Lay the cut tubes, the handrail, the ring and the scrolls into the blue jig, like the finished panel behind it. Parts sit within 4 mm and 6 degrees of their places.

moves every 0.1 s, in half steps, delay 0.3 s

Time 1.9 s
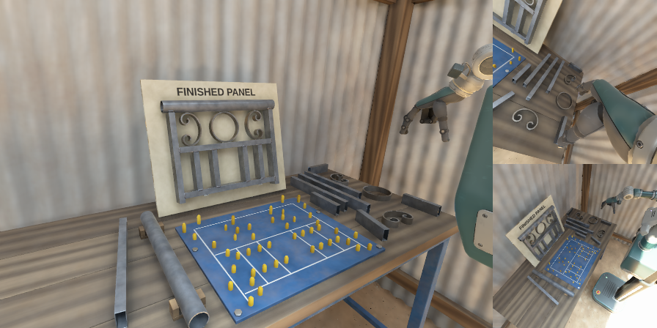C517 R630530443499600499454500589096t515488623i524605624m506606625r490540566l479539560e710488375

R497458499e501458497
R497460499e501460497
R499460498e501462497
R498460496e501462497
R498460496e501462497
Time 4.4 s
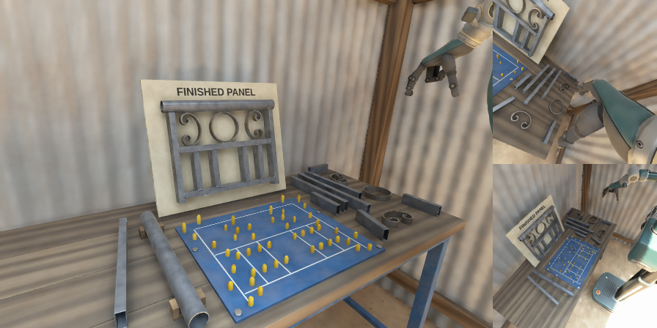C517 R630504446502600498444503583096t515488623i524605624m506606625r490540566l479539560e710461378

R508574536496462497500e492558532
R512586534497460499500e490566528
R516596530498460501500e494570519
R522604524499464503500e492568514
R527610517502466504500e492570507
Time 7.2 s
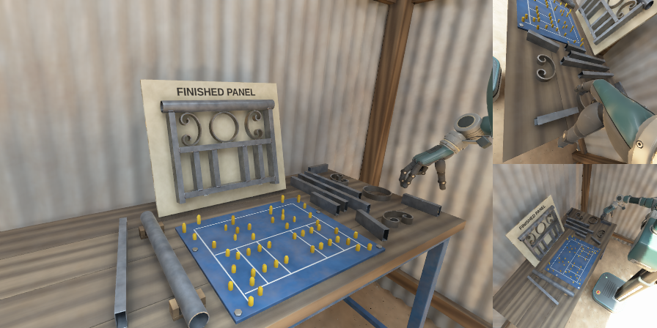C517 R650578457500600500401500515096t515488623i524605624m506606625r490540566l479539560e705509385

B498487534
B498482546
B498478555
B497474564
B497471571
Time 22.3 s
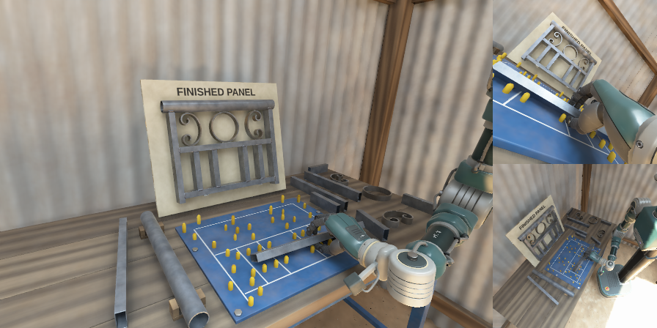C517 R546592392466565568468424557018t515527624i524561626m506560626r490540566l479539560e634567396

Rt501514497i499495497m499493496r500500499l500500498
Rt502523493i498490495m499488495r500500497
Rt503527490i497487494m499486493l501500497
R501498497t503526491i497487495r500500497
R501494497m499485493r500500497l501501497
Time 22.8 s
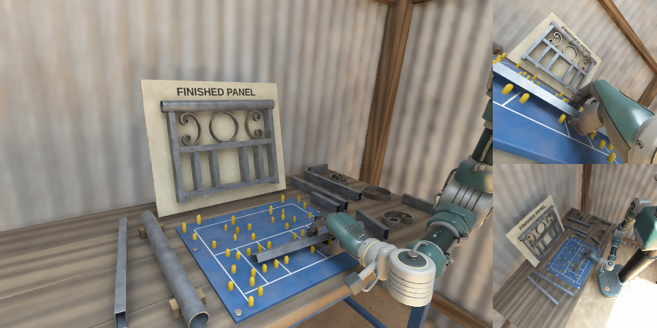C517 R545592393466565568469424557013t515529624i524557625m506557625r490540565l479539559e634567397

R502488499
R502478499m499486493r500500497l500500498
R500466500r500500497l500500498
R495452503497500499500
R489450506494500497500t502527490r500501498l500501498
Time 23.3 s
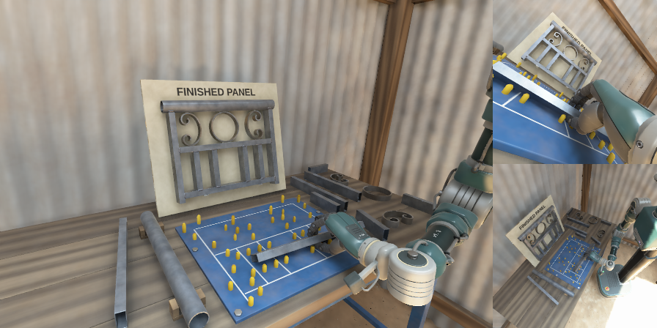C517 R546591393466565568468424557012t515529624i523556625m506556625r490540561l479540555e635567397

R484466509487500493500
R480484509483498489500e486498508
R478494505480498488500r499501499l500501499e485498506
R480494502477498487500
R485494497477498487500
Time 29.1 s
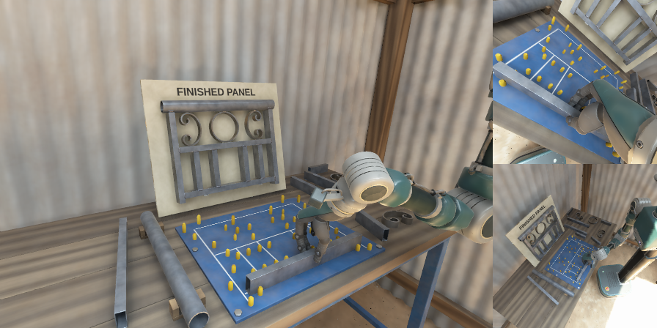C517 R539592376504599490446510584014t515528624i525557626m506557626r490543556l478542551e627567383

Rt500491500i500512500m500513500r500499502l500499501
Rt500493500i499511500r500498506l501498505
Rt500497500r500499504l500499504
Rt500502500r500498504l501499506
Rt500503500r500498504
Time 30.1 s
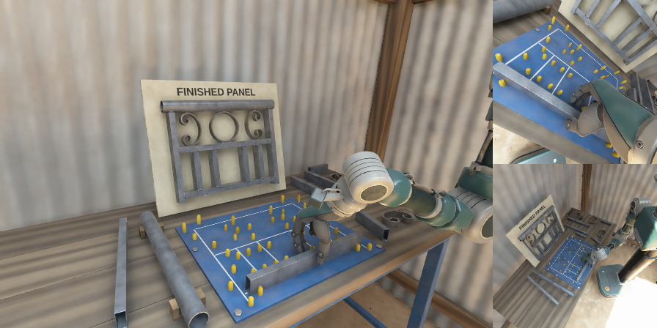C517 R539592376504599490446511584034t515522625i524571626m506571626r490539564l479539558e627567383

R527462554502508499500t500494500i500507500m500507500r500501501
R537480576502508499500t500488500i500512500m500512500
R543494591502510499500t500484500i499516500m500516500e541500550
R547498598503512501500t500482500i499517500m500517500e546498555
R546500600503512501500t500482500i500518500m500518500
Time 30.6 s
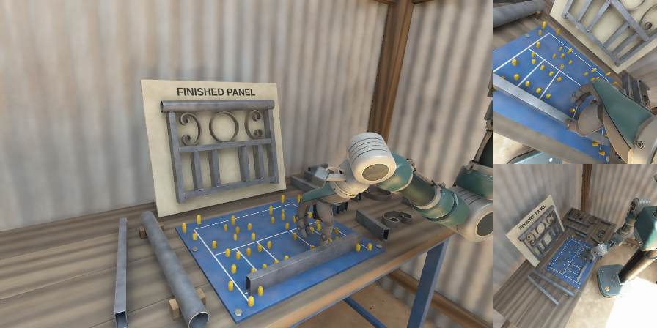C517 R543583385504599491449510586041t515519625i524575626m506575626r490540566l478539559e628568387

R546500600504510498500t500482498i500513500m500518499
R545500599504510498500i500509499
R548500599504512500500i500506498
R548498599503512501500e549484544
R548498599503512501500i500503499e547482545
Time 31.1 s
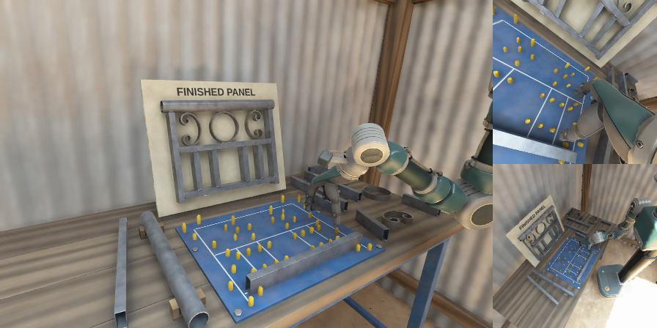C517 R555582412504600492458509590094t515492624i524601626m506602626r490540566l478539559e641566400

R546500600504512500500
R545500599504512500500
R547500598504510498500
R547498598504510500500
R548498599503512501500e533478532
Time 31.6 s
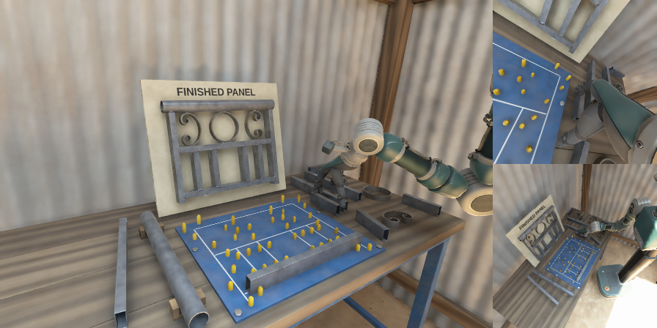C517 R567582439503600494468507595096t515488623i524606624m506606625r490540566l478539559e653562410

R546498600503512501500e529478532
R546500600504512500500e523478530
R547500598504512500500
R547498598503512501500
R548498599503510501500
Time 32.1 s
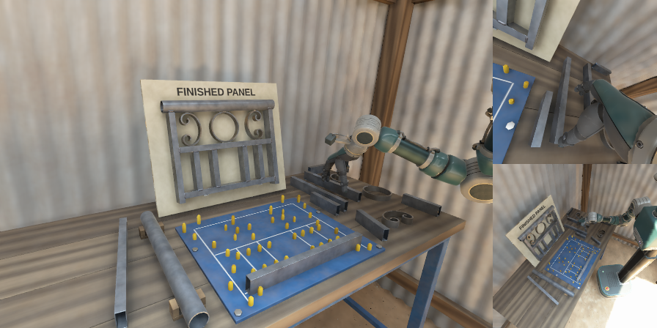C517 R580582466502600495478505597096t515488623i524606624m506606625r490540566l478539559e660557418

R546498600504510500500
R546498600504512498500
R544498597504512500500e500478537
R543498591504510500500
R536502574503508501500
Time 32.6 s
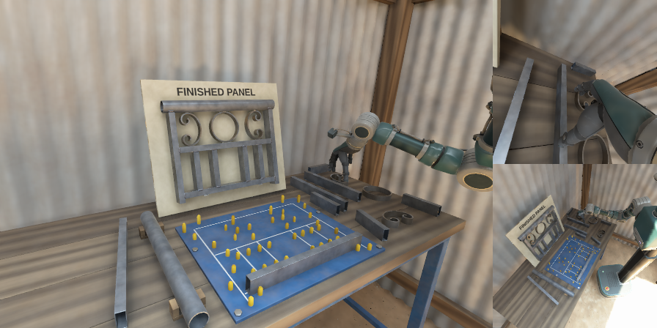C517 R591582491501600497487503599096t515488623i524606624m506606625r490540566l478539559e663553424

R526506552503506501500
R514512526
R505512509
R502508499
R501502497
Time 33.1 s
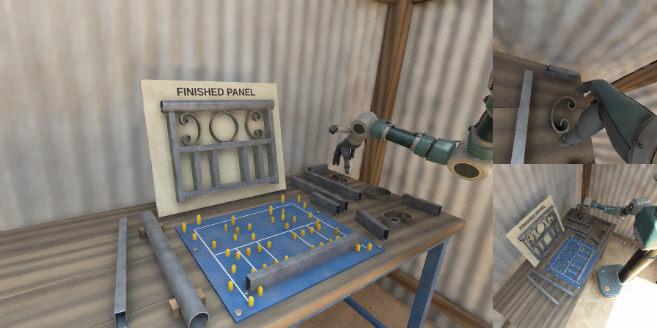C517 R601584514501600499496501600096t515488623i524606624m506606625r490540566l478539559e662548432

hold
hold
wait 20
R501502497
R500518496498500501500
R501534493
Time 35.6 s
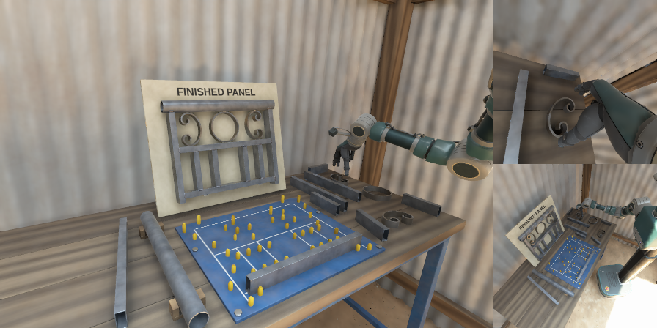C517 R601585514501600499496501600096t515488623i524606624m506606625r490540566l478539559e661548431

R502534495
R501526497
R501522497
R501520497
R501516497
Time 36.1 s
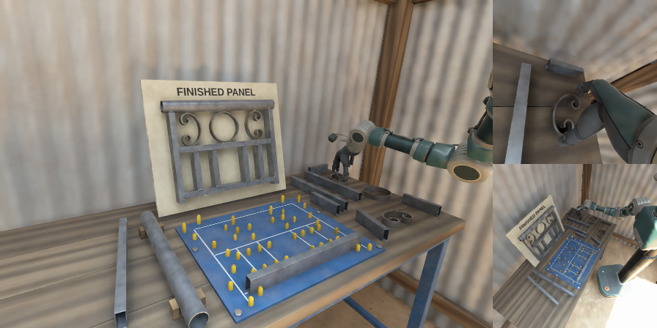C517 R601592514500600498496502600096t515488623i524606624m506606625r490540566l478539559e661550430

R499510498
hold
hold
Rt500508501i500493501m500497500
Rt500510501i500491501m500495500
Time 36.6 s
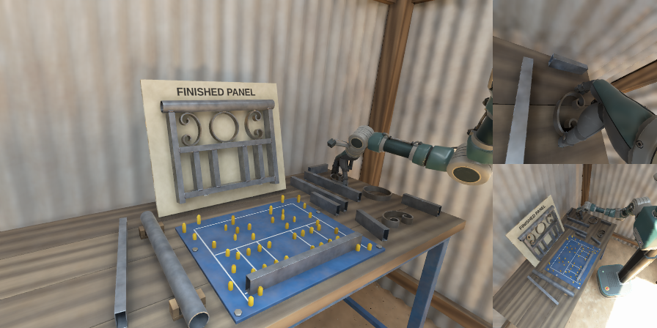C517 R601596514500600499496501600096t515488623i524606624m506606625r490540566l478539559e660551429

Rt500508501i500492501m500494500
Rt500502501i500498501m500499500
Rt501515502i499491502m500494501r500500499
Rt501528502i499485503m500488501r500500497l500500497
Rt502538500i499480502m500483500l501500497
R501494497t501537500r500500497
R501490497i498480502r500500497l501501498
R502480499t501535500l501501498
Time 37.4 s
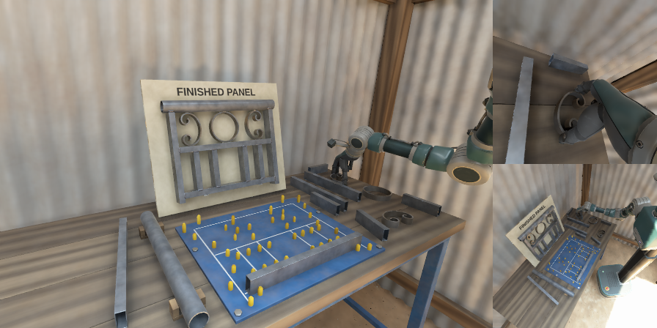C517 R601596514500600499496501600092t515494624i524601625m506602625r490540564l478539558e660551429

R501466497r500500497l500500498
R499448494t502535500r500500497l500500498
R495436487500498500500e510484515
R479444470500494500500r500501497l500501498e508490510
R464462451500492500500
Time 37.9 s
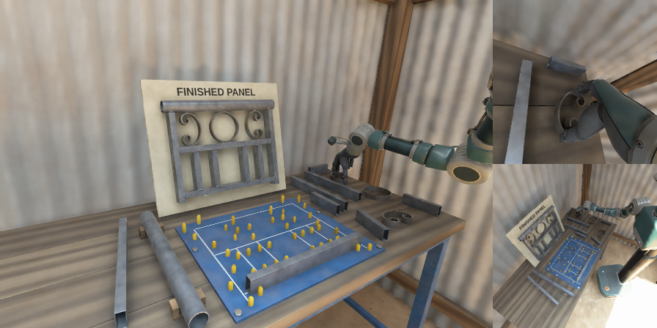C517 R601593514500600499496501600092t514495624i525601624m506602625r490540561l479540555e660550429

R451482431500488500500
R440492419500486500500i497479503r499501499l500501499
R436498412500484500500
R436498412501484502500e484516484
R436498412500486500500r500501499l500500499e483514486
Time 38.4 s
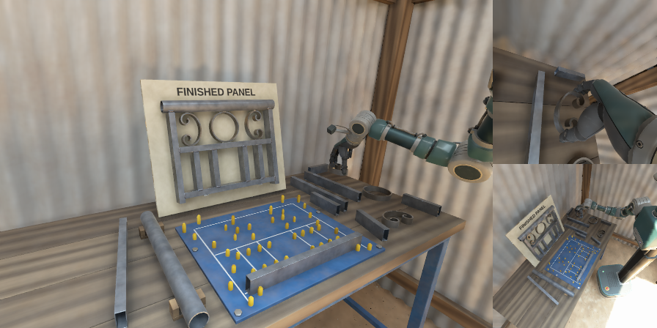C517 R592582502501600499489501599092t515495624i525601624m505602625r491541557l479541552e660551428

R436498412500486500500
R434498413500484500500
R436498412498484501500
R436496412498484501500
R436498412500486500500
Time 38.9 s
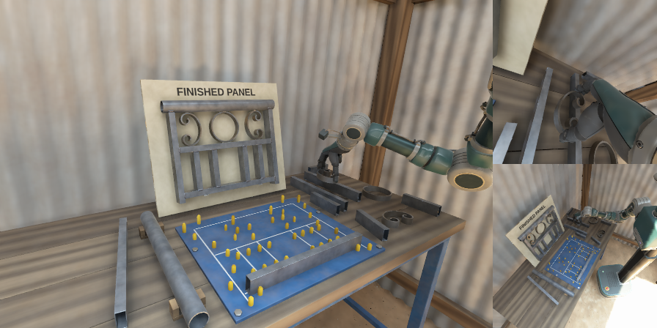C517 R575582479501600500475500597092t515495624i524601625m505602625r490542556l478542551e654556424

R436498412501486502500t501535500m502483501r500501500e459514484
R436498412500484500500
R437496414500484500500
R435496415500486500500
R440500419500486500500
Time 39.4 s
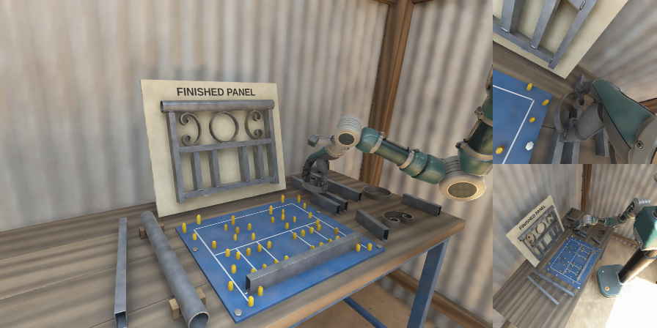C517 R559582459501600500463500593092t515495624i524601625m505602625r490543556l478542551e646559419

R448504426498486501500
R464514447498490501500
R477524467
R489526483501498502500
R498522492e505500502
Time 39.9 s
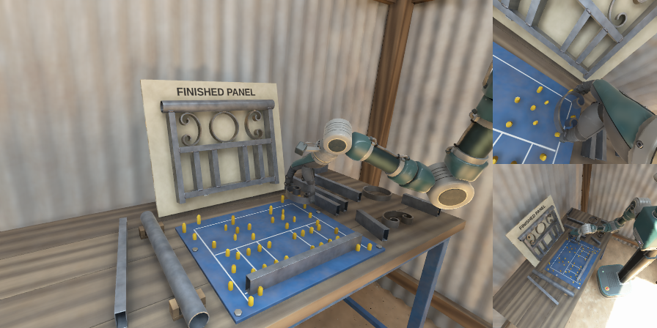C517 R541583436502600500450501587092t514495624i525601625m506602626r490543556l478542551e632563412

hold
R502502499
hold
hold
hold
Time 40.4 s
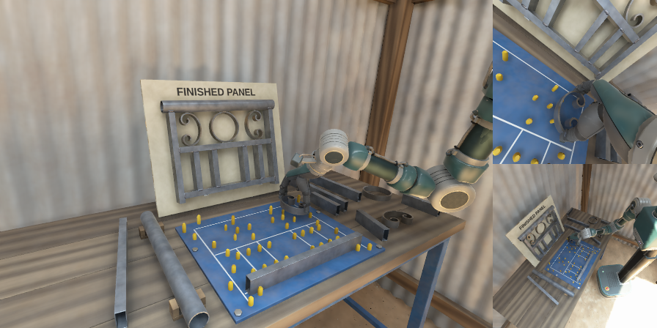C517 R539588433501600500449500586092t514495624i525601625m506602626r490543556l478542551e632563411

R503502496499500498500
R502506495501500497500
R501508493501500497500
R500508491501498497500
R501508493
R503508496
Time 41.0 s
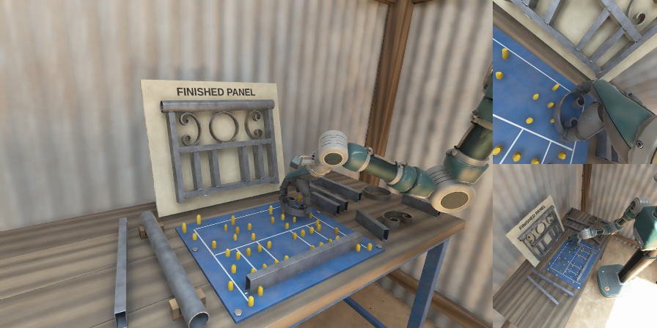C517 R539589433502600500449501586092t514495624i525601625m506602626r490543556l478542551e632563411

R501510497
R501510497t502534500i496478502m502483500
R502510499
R502510499
R501510497
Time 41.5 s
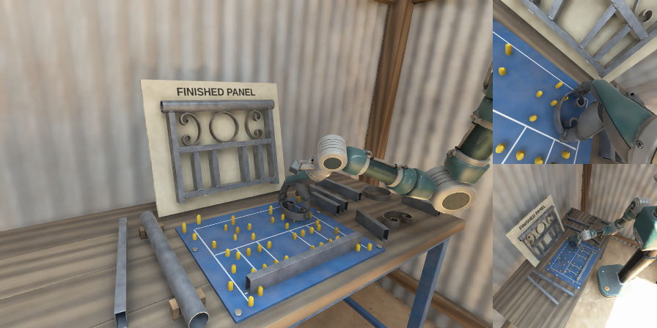C517 R539592432503600500448502585092t515495624i525601625m506602626r490543556l478542551e632564410

R501508497
hold
hold
R501498497
hold
hold
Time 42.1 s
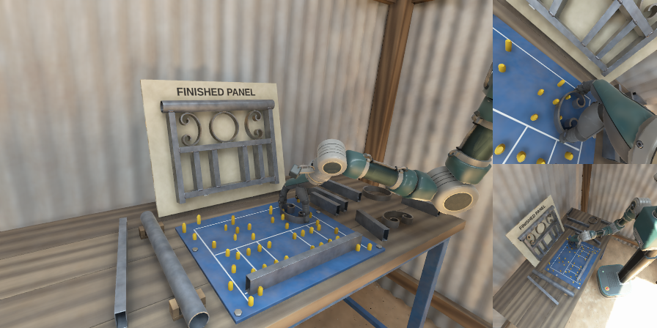C517 R539595432504600500448502586092t515494624i524601625m506602626r490543556l478542551e633564409

hold
R501500497t500523501i498487502m502489500
Rt500505501i499497501m500498500
Rt500499500i500501500m500501500
Rt500498500i500501500m500501500
Rt500498500i500501500m500502500
Rt500499500i500502500
Rt501496499i499503500r500499502l500499501
Rm501501500r500500504l501498505
Ri500501500r500499505l500499504
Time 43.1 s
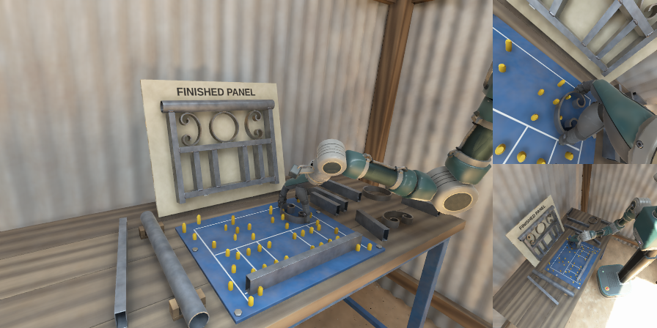C517 R539595432503600500448502586096t515491623i524604624m506605625r490543556l478542551e633564409

Rt500499500r500499503l501498504
Ri500499500m500501500r500497504l500499504
Rl501499504
Rr500499504l500501503
Rr500500502l501500502
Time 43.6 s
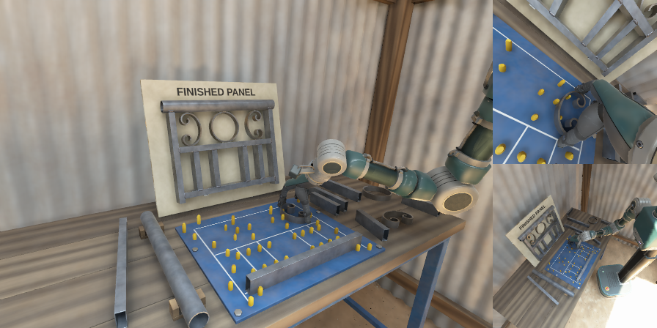C517 R539595432503600500448502586096t515487623i524606624m506606625r490541561l479539556e633564409

Rr500500502l500500501
Rr500500501
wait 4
R502494499
R502484499
R503470501
R504452507
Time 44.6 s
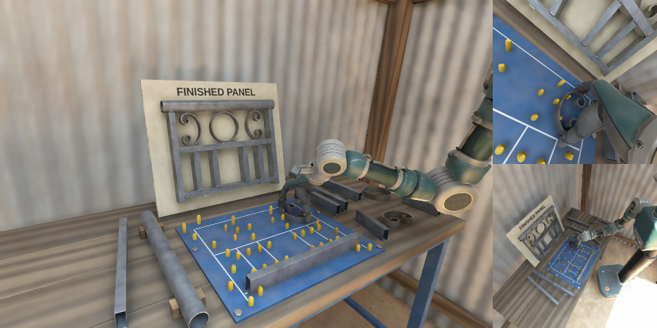C517 R539594432503600500448502586096t515487623i523606624m506606625r490540566l478539560e633564409

R511442519t500509502i500492502m500496500
R519454542t500514502i500486502m500491500
R528474564t500516501i500485501m500488500
R537490585t500511500i500489500m500488500
R542496593t500509500i500490500m500488500e544478547
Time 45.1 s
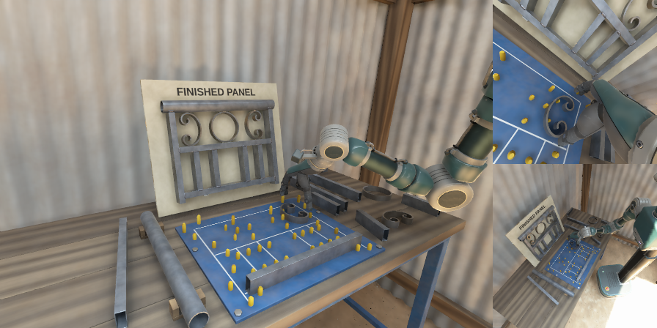C517 R541583437503600500448501585090t515495625i523598626m506602625r490540566l478539560e632562413

R542500598t500511500i500489500m500488500e545476548
R542500598t500513500i500489500m500488500
R542500598501498502500i500489500m500488500
R542498598t500509500i500495500m500488500
R542498598t500502500i500494500m500495500
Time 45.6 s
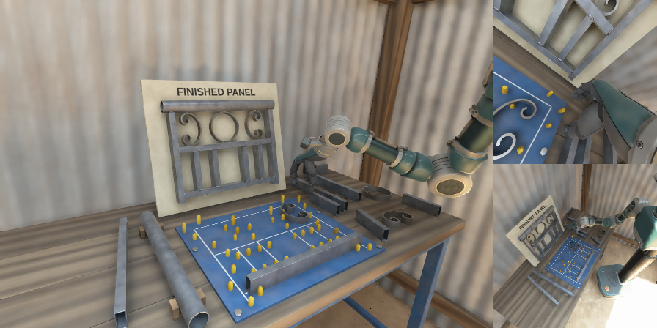C517 R551582459503600500448502585057t515511625i523581626m506585625r490540566l478539560e640558423

R542498598500500500500t500503500m500495500
R542498598t500501499i500498499m500499499
R542498598t500510498i500495499m500494499r500501499l500500499
R542498598501498502500t500502500i501500500m500499500r500500501l501500500
R542498598t500508498i500495499m500496499r500500499l501500499
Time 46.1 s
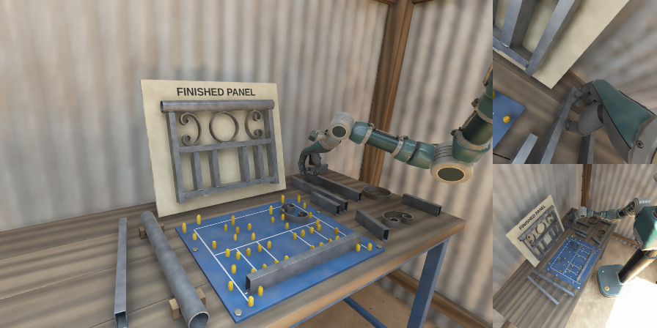C517 R563582489502600499447502585035t515521625i523571626m506572625r490540566l478539560e650550434

R542498598t500497501i500502501m500501501r500500501l500500501
R542498598i500502500
R543498600m500502501
R542498598i500501500
R542498593500498500500
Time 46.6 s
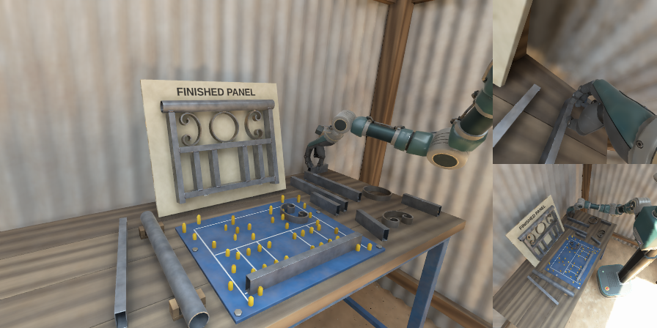C517 R573582513501600499446501584028t515526624i524569625m506569625r490540566l479539559e651543441

R539498584
R529500566
R520502544503500501500
R511504519
R505502504
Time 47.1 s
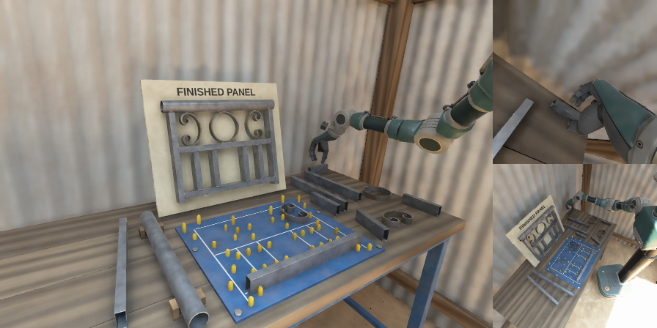C517 R584582540500600499446501584032t515523625i524571625m506571626r490540566l478539560e645533452

hold
hold
hold
hold
R502498495
hold
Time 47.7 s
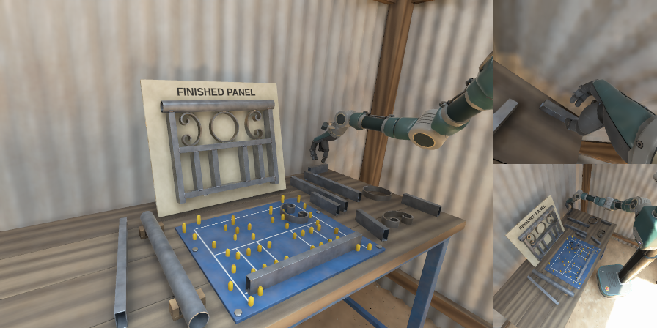C517 R585583543500600500446500584032t515523625i524571625m506571626r490540566l478539560e643532453

R502496495
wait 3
R502510495498498501500
R502524495498496501500
R502536495
R502538495
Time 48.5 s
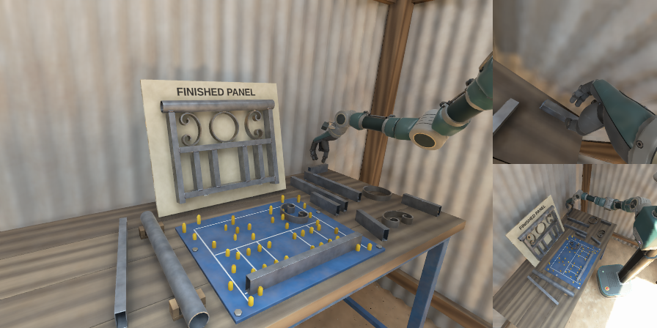C517 R585583542500600500446500584032t515523625i524571625m506571626r490540566l478539560e643532452

R500530496
R501516497
R501506497
hold
hold
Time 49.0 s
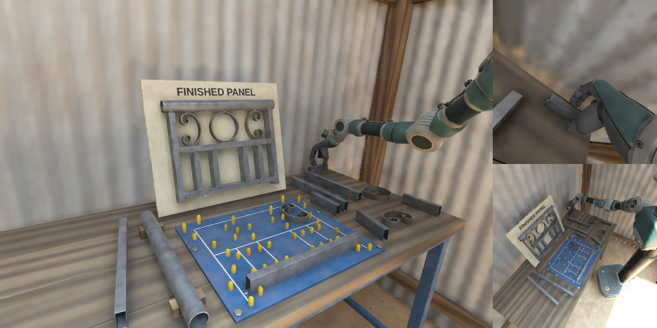C517 R585592542500600499444501583032t515523625i524571625m506571626r490540566l478539560e640533451

Rt500504500i500497500m500497500
Rt500506500i500495500m500494500
Ri500495500
Rt500505500i500495500m500494500
Rt500505500i500495500m500494500
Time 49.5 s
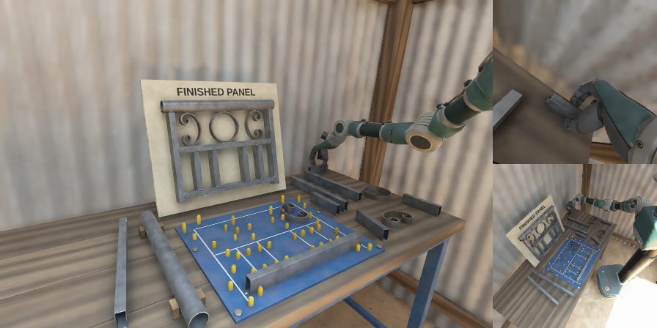C517 R585593542500600499444501583029t515525625i524569625m506569626r490540566l478539560e640533451

Ri500495500m500494500
Ri500494500m500494500
Rt499500500i500494500m500499500
Rt500504499i500498500m500498499
Rt500511497i499498499m500496498r500500498l501500498
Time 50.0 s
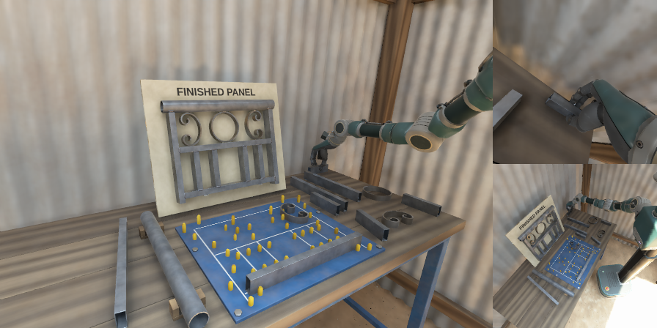C517 R585593542500600499444501583015t515531625i524562626m506561626r490540566l478539560e640533451

Rt501517495i499496498m500493497r500500497
Rt502517494i499494497m499492496l501500497
R502496495t502516495i499492497m499491496r500500497l501500497
R502484495r500500497
R502468495l501500497
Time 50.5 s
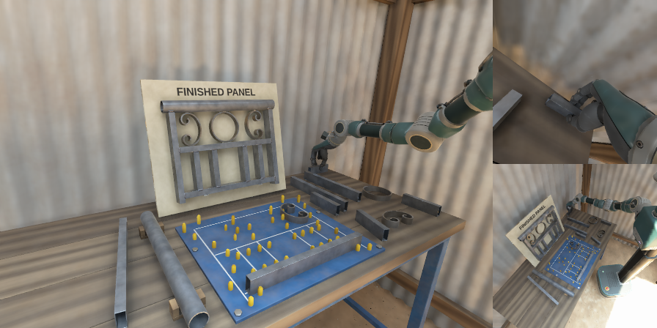C517 R585593542500600499444501583013t515532624i524560626m507560626r490540564l479539558e640533451

R501444493r500500497
R498430488501496502500
R492438468501490502500r500500497l500500498
R485460444500484500500
R478480418500478500500
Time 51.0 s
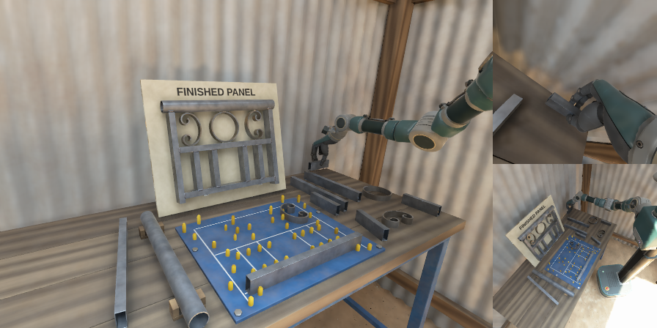C517 R585585541500600499444501583012t516532624i524560625m506559626r491540560l480539554e643533452

R471492402500472500500r499501499l500501499
R471500393498468501500
R468500392498466501500
R468500392499466498500r500501499l500501499
R468498392499468498500
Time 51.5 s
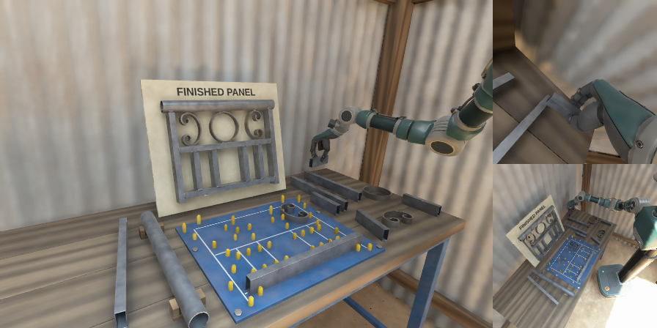C517 R579578520499600500427500568012t516532624i524560625m506559626r490540557l479540552e656536446

R468498392498468501500
R468500392498468501500r500501499l500501499
R468498392498468501500
R468498392500466500500
R468498392500466500500
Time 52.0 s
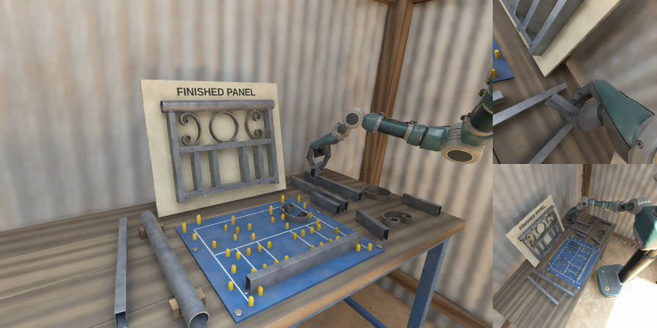C517 R571578495500600499411500546012t516532624i524560625m506559626r490541557l478541551e661539442

R469498394498468501500
R469498394498468501500
R469498394500468500500
R469498394500468500500
R469498394500468500500
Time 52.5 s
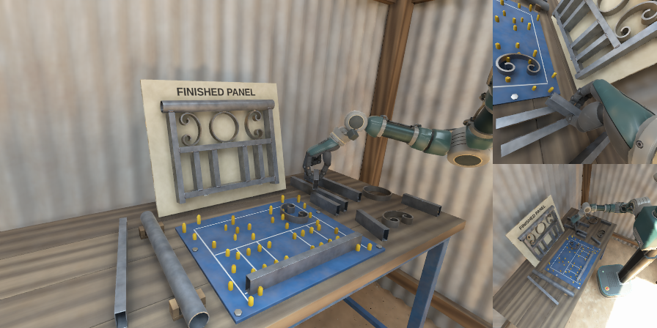C517 R562578467500600499402500518012t516532624i524560625m506559626r490542556l478542551e663541439

R468496392498468501500
R470498391498468501500e466520489
R469498394500468500500e461522487
R469498394500468500500e455522488
R469496394500468500500e452522487
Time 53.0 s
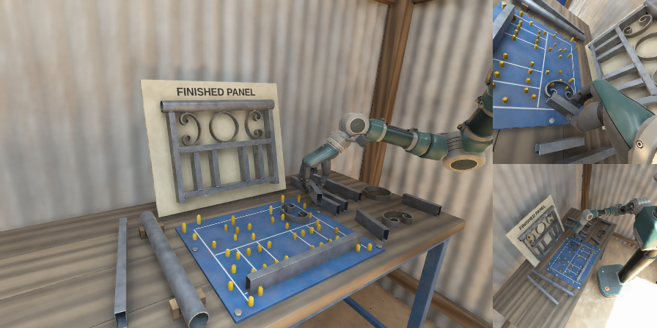C517 R553578439500600500401500488012t516532624i524560625m506559626r490542556l478542551e658544438

R470498395500468500500
R471500402500470500500
R474504411498474501500
R482516434498480501500
R489526458500488500500
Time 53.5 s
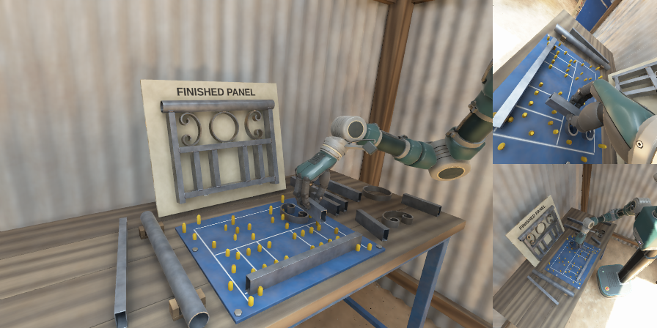C517 R545578412501600500409501460012t516532624i524560625m506559626r490542556l478542551e645550434

R496528480500494500500
R501522493
R501512497
R501502497
hold
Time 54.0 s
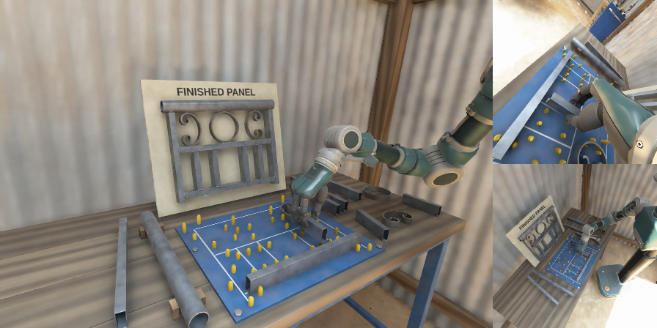C517 R541585399501600500415501448012t516532624i524560625m506559626r490542556l478542551e638554430

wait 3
R500500500
hold
Rt500515496m500492497r499501500
hold
hold
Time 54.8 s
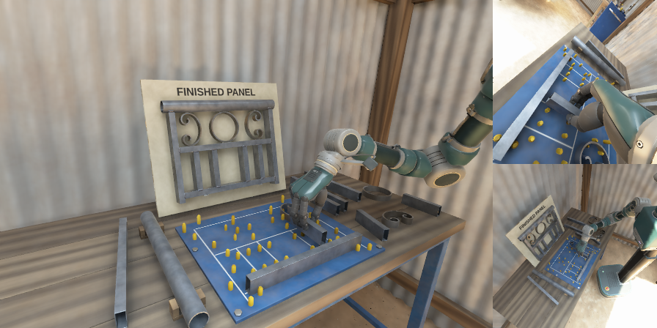C517 R541585400501600500415501448012t516532624i524560625m506559626r490542556l478542551e638554429

R503500496
R505502493500498500500
R506504490501496502500
R505504488
R504506491
